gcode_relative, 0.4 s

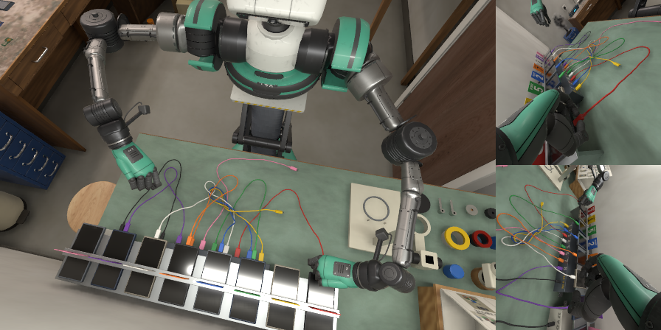R 483 -287 234, 35 -16 -92, 42 91 1, 15, tips 17 26 106, 18 68 108, 6 43 74, -10 40 66, -22 39 60. L 601 256 119, 13 -5 -99, 9 100 -4, 3, tips 21 -34 107, 18 -59 109, 7 -45 63, -10 -43 56, -22 -42 51. Base. Camera 671 56 909, -41 -9 -91, -20 98 0

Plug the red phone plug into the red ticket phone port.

T1 G91 G1 X0.0 Y0.0 Z0.0 A0.0 B0.0 C0.0 S14.7
T2 G91 G1 X-8.0 Y-0.8 Z12.8 A0.0 B0.0 C0.0 S12.6
T2 M100 (thumb) -2.0 4.9 0.0
T2 M100 (index) -1.1 -6.8 -0.7
T2 M100 (middle) 0.0 1.5 6.7
T2 M100 (ring) 0.2 0.7 3.9
T2 M100 (little) 0.6 2.0 3.0
M100 (base) 0.3 0.0 0.0
